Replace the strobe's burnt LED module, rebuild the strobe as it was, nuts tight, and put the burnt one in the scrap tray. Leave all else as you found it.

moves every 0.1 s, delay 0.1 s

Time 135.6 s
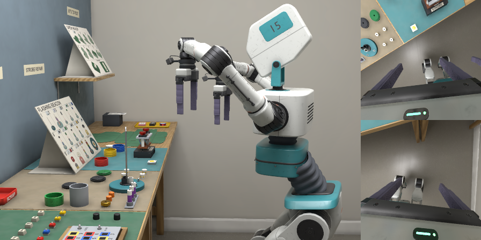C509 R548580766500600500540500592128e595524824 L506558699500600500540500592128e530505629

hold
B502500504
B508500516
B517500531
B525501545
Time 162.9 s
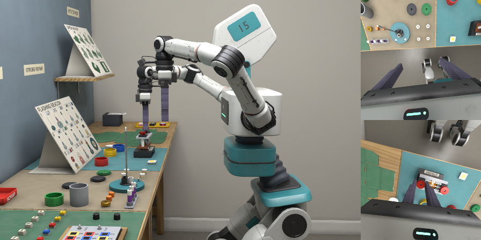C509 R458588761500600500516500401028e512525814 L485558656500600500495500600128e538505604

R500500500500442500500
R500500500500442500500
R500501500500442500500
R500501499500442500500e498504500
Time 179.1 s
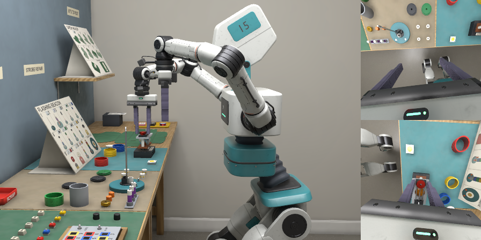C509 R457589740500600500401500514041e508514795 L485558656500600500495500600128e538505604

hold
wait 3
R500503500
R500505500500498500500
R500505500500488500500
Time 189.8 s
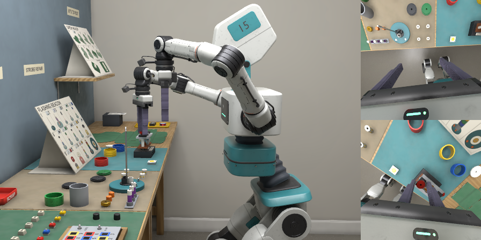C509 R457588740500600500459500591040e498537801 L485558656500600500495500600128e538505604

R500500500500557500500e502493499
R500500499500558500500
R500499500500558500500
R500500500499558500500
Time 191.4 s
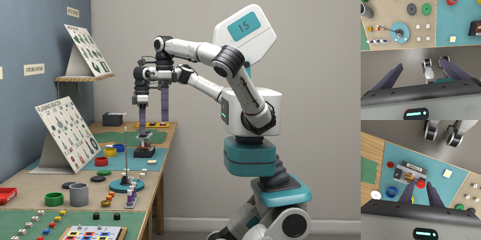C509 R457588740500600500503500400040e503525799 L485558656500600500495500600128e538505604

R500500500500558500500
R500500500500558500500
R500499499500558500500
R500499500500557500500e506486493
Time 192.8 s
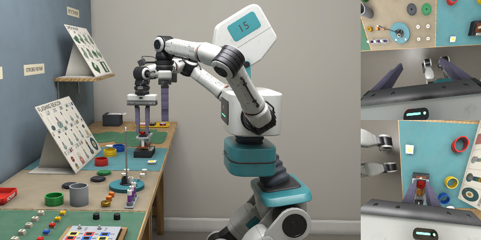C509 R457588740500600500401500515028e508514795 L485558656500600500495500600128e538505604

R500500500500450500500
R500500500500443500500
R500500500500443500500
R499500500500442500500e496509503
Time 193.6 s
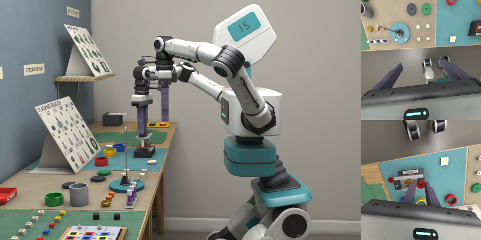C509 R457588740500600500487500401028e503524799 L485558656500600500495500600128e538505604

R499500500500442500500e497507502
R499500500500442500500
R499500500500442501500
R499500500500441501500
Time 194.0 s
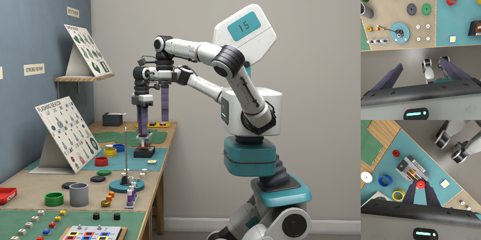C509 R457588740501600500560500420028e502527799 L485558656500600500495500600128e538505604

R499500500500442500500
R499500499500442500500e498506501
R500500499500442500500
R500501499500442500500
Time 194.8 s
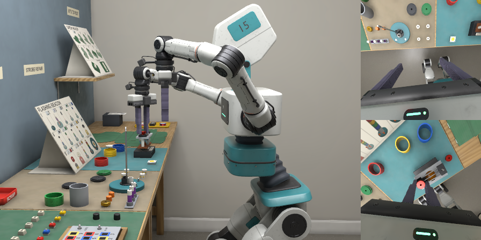C509 R457588740500600500566500575028e500533800 L485558656500600500495500600128e538505604

R500501500500441500500
R500501500500441500500
R500501500500446500513e499504501
R500501500500467500500
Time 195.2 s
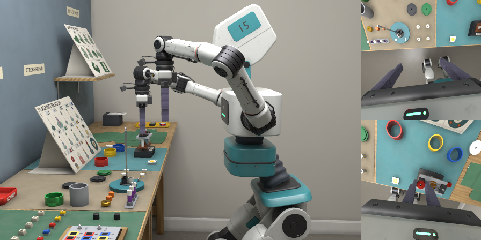C509 R457588740500600500483500598028e499537800 L485558656500600500495500600128e538505604

R500501500500489500500
hold
hold
hold
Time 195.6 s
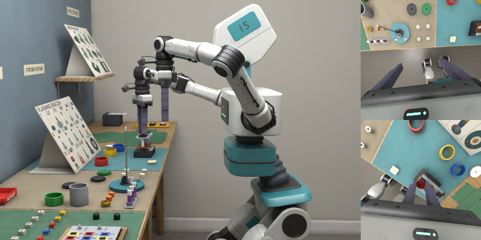C509 R457588740500600500455500589028e498537800 L485558656500600500495500600128e538505604

hold
hold
R500500500500500500500
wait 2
R500500500500525500500
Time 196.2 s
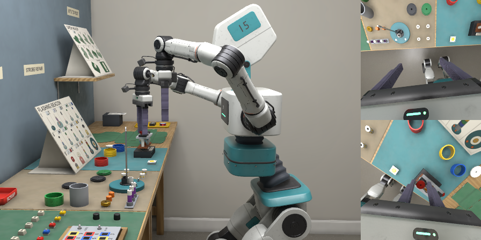C509 R457588740500600500455500589041e498537800 L485558656500600500495500600128e538505604

R500499500500549500500
R500499500500557500500
R500500499500558500500e503492500
R500500500500558500500
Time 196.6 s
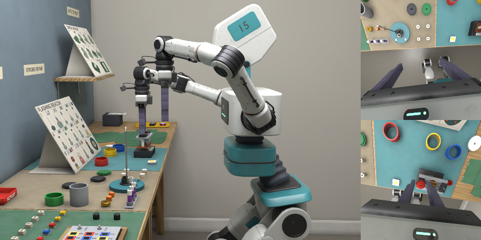C509 R457588740500600500523500597041e499535800 L485558656500600500495500600128e538505604

R500499500500558500500
R500500500500558500500
R500500500500558500500e503492500
R500500500500558500500
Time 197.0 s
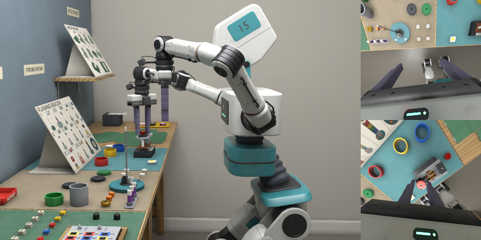C509 R457588740500600500590500544041e500532800 L485558656500600500495500600128e538505604

R500500500500558501500
R500500500500558500500
R500500500499558500500e504490499
R500499500500558501500
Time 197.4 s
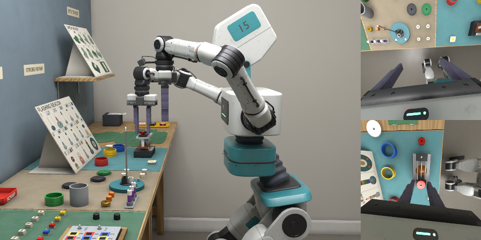C509 R457588740500600500595500468041e501530800 L485558656500600500495500600128e538505604

R501499500500558500500
R500500500500558500500
R499500500500558500500
R500500500500558500500e505489497
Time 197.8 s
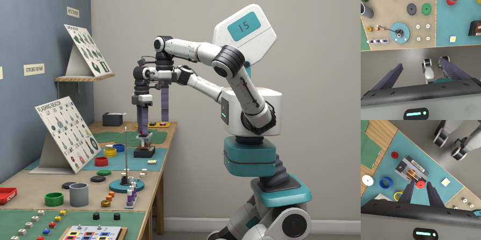C509 R457588740500600500525500403041e503525799 L485558656500600500495500600128e538505604

R501500500500558500500
R500499500500558500500
R500500500500558500500
R500500500500558500500
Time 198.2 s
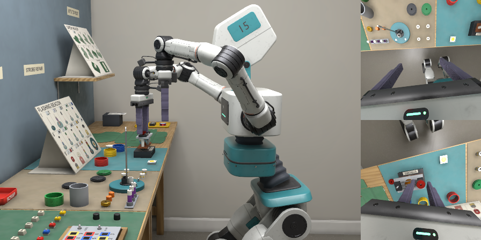C509 R457588740500600500440500420041e505520798 L485558656500600500495500600128e538505604

R500500500500557500500e505487494
R500500500500557500500
R500499500500554500460
R500500500500534500500
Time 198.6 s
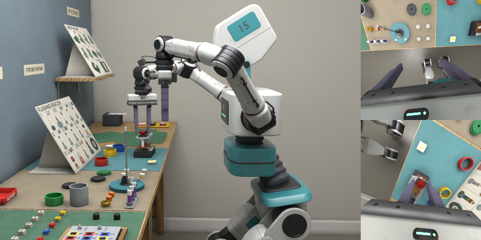C509 R457588740500600500400500494041e507515796 L485558656500600500495500600128e538505604

R500500500
hold
hold
hold
hold
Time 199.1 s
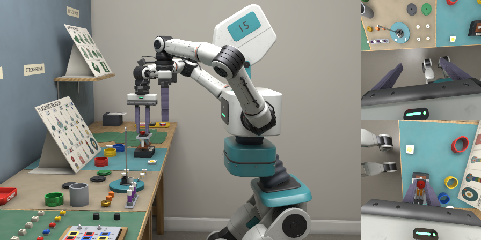C509 R457588740500600500401500514028e508515795 L485558656500600500495500600128e538505604

hold
R499500499
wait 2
R499501499500476500500
R499501499500451500500
R499501500500442500500
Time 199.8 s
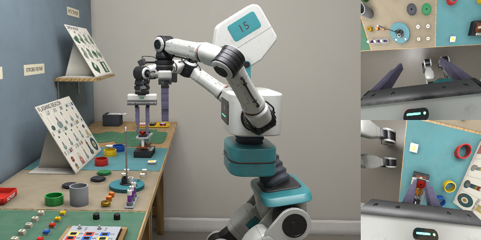C509 R457588740500600500402500478028e506517796 L485558656500600500495500600128e538505604

R499501500500442500500
R499501500500442500500e496509503
R499501500500441500500
R499501500500441500500
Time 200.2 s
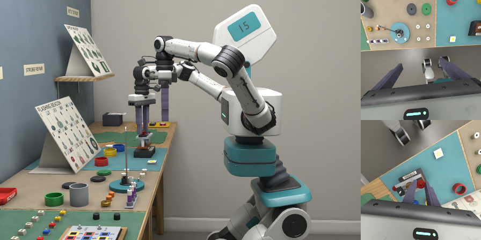C509 R457588740500600500445500416028e505521798 L485558656500600500495500600128e538505604

R499501500500441500500
R499501500500441500500
R499501500500441500500e497507502
R499501500500441500500
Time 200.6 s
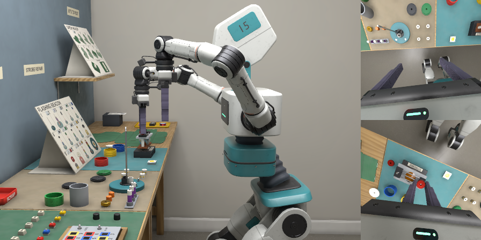C509 R457588740500600500530500405028e503525799 L485558656500600500495500600128e538505604

R499501500500441500500
R499501500500441500500
R499501500500441500500
R499501500500441500500e498506501
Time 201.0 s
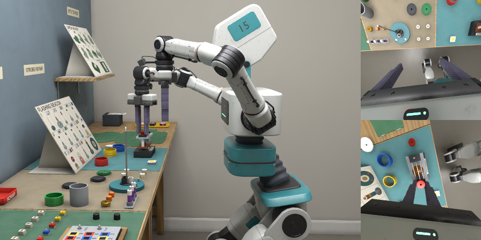C509 R457588740500600500593500464028e501529800 L485558656500600500495500600128e538505604

R499501500500442500500
R499501500500442500500
R499502500500441500500
R499502500500441500500
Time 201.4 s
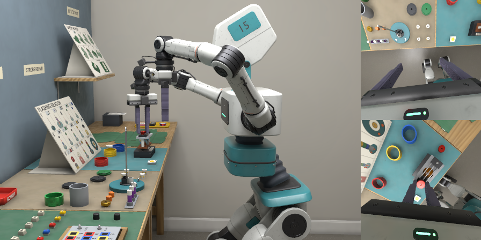C509 R457588740500600500587500549028e500532800 L485558656500600500495500600128e538505604

R499502500500441500500e499505501
R499502500500441500500
R499502500500441500500
R499502500500441500500
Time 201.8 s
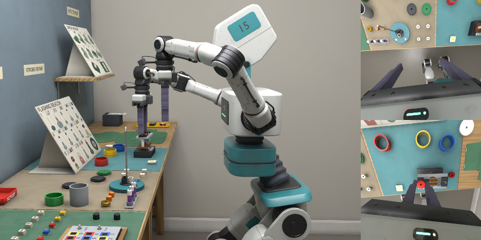C509 R457588740500600500517500599028e499535800 L485558656500600500495500600128e538505604

R499502500500445500513
R499502500500466500500
R499502500500488500500
hold
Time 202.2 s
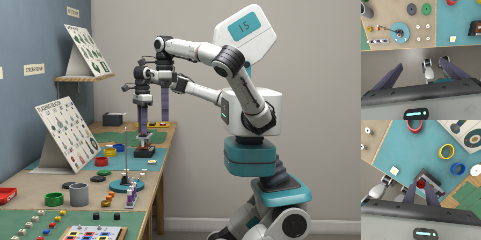C509 R457588740500600500455500589041e498538800 L485558656500600500495500600128e538505604

hold
hold
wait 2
R500500500500524500500e502495501
R500500500500549500500
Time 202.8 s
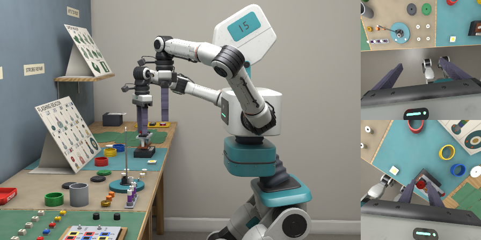C509 R456588740500600500455500589041e498538800 L485558656500600500495500600128e538505604

R500499500500557500500
R500500499500558500500
R500500500500558500500e503492500
R500500500500558500500
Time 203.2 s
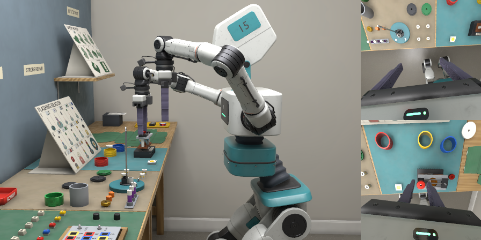C509 R456588740500600500533500594041e499535800 L485558656500600500495500600128e538505604

R500499500499558500500
R500500500499558500500
R500500500500558500500e503491499
R500500500500558500500
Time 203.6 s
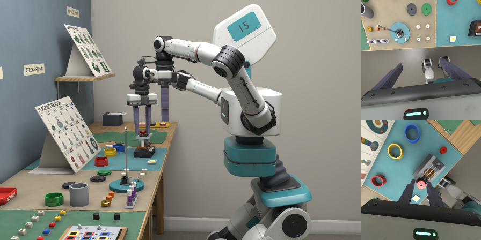C509 R456588740500600500594500534041e500532800 L485558656500600500495500600128e538505604

R500499500500558500500
R500500500500558500500
R500500500500558500500e504489498
R500500500500558500500
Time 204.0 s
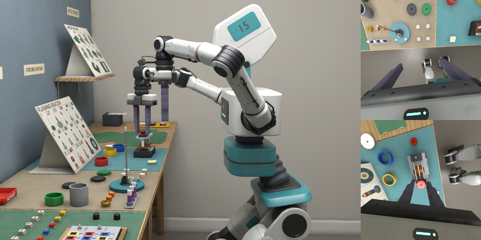C509 R456588740500600500586500448041e501529800 L485558656500600500495500600128e538505604

R500499500500558501500
R500500500500558500500
R500500500500558500500
R500500500500558500500
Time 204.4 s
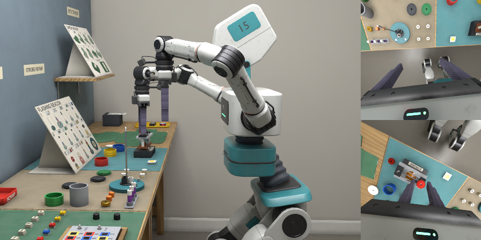C509 R456588740500600500514500401041e503525799 L485558656500600500495500600128e538505604

R500500500500558500500e505488496
R501500500500558500500
R500499500500558500500
R500500500500557500500
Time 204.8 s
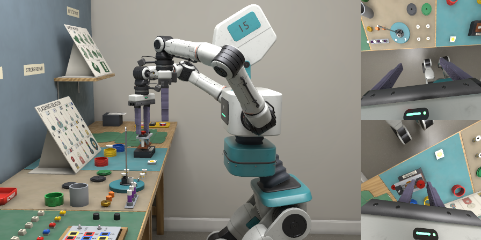C509 R457588740500600500424500435041e505519797 L485558656500600500495500600128e538505604

R500500500500557500500
R500500500500554499460
R500500500500534499500e504491495
hold
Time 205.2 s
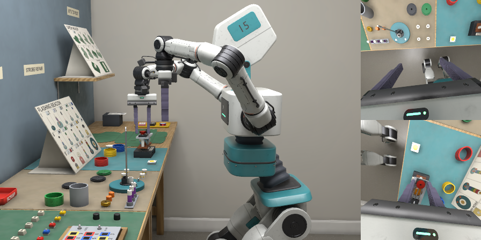C509 R457588740500600500400500504041e507516796 L485558656500600500495500600128e538505604

hold
hold
hold
R499500500500500500500
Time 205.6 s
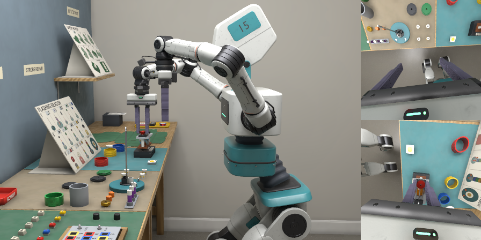C509 R457588740501600500401501514028e507515795 L485558656500600500495500600128e538505604

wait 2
R500500500500476501500
R500500500500451501500
R499500500500442500500
R499500500500442500500
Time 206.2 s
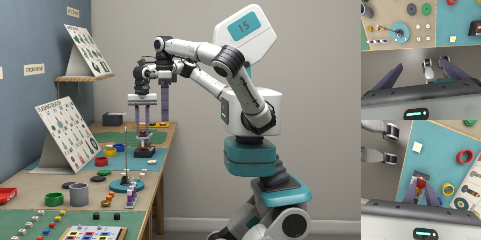C509 R457588740500600500403500478028e506517796 L485558656500600500495500600128e538505604

R500500500500442500500
R500500500500442500500
R499500500500442500500e497508503
R499500500500442500500
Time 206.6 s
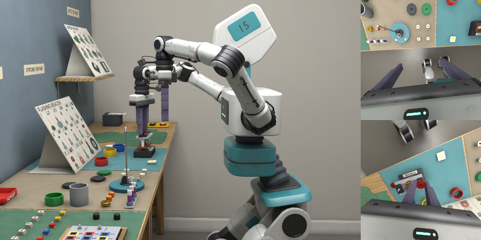C509 R457588740500600501456500410028e504522798 L485558656500600500495500600128e538505604

R500500500500442500500
R500500500500442500500
R499500500500442500500e497507501
R499500500500442500500
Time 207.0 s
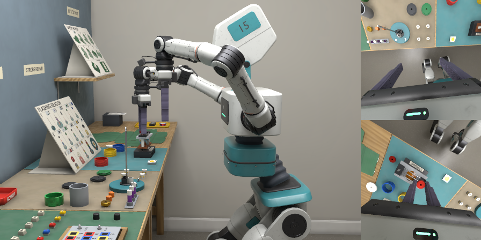C509 R457588740500600500542500409028e502526799 L485558656500600500495500600128e538505604

R499500500500442500500
R499500500500442500500
R500500500500442500500
R500500500500442500500e498505501
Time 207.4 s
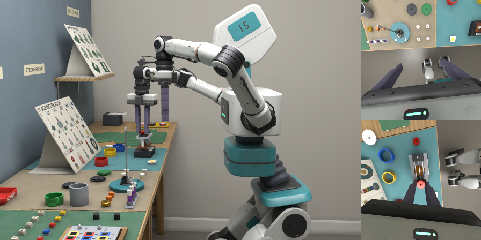C509 R457588740500600500599500486028e500531800 L485558656500600500495500600128e538505604

R500500500500442500500
R499500500500442500500
R499500500500442500500
R500500500500442500500
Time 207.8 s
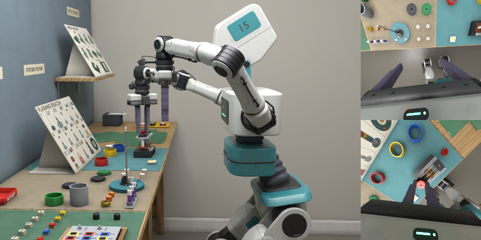C509 R457588740500600500581500559028e500533800 L485558656500600500495500600128e538505604

R500501500500442500500e499504500
R500501500500442500500
R500500500500442500500
R500500500500446500500
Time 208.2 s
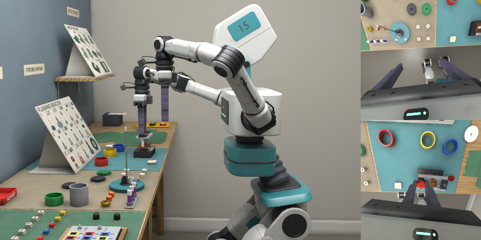C509 R457588740500600499505501600028e499536800 L485558656500600500495500600128e538505604

R500497500501467500500
R500493500501489500500
R500491500500498500500
R500492500
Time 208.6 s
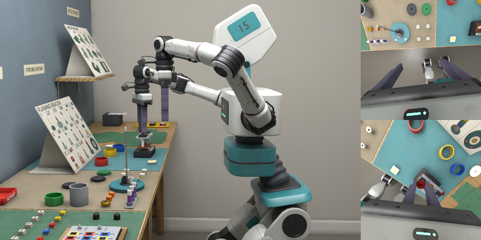C509 R457586740500600500455500589028e498537800 L485558656500600500495500600128e538505604

R500495500
hold
hold
hold
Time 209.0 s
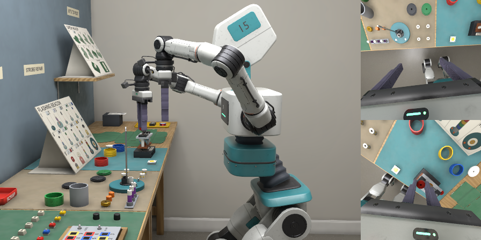C509 R457584740500600500454500589028e498536799 L485558656500600500495500600128e538505604

R500492497
R499486492500502500500
R498490480500510500500
R498500469500516500500e493492475
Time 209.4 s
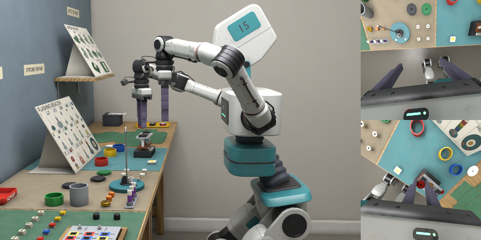C509 R456580737501600500458501591028e498535797 L485558656500600500495500600128e538505604

R498516469500515501500
R498531476500511501500
R498541485500507500500
R498545491500504500500
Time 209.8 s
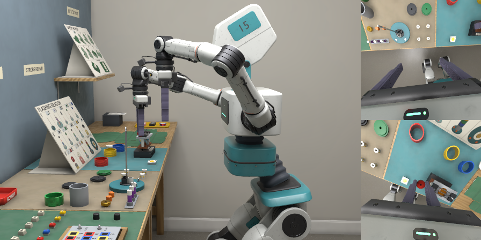C509 R455589725500600500477500597028e495535788 L485558656500600500495500600128e538505604

R500544493499503500500
R500540495499502500500
R499531497
R500523499
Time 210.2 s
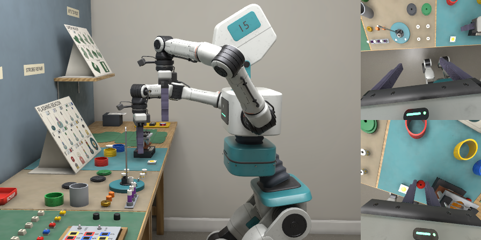C509 R455608723500600500481500598028e492544788 L485558656500600500495500600128e538505604

R500516500
R500511500
R500505500
hold
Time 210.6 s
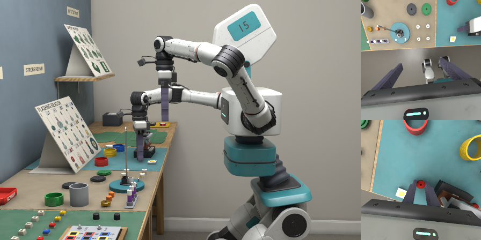C509 R455614722500600500481500598028e492548788 L485558656500600500495500600128e538505604

R500501500
hold
R500501500500500500513
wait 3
R500499500
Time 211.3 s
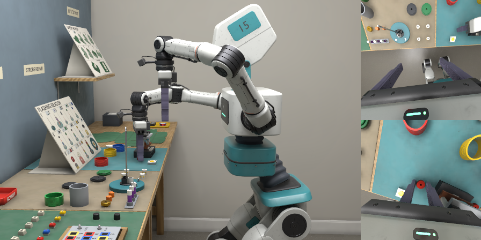C509 R455615723500600500481500598041e492548788 L485558656500600500495500600128e538505604

R500489500
R500478500
R500465500
R500455500e504475495
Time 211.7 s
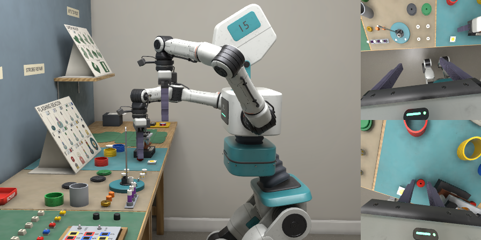C509 R455608723500600500481500598041e492544788 L485558656500600500495500600128e538505604

R500449500
R500449501500501500500
R501457508500503500500
R502468518501505500500
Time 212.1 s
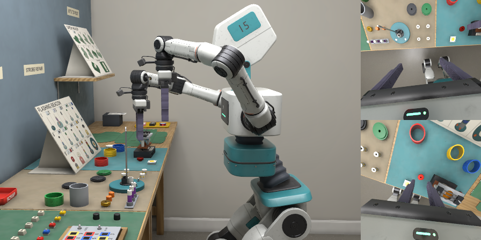C509 R455586723500600499482501598041e495533786 L485558656500600500495500600128e538505604

R503483533501510500500
R504495545500514500540
R504501549500515500540
R504503545500514499540
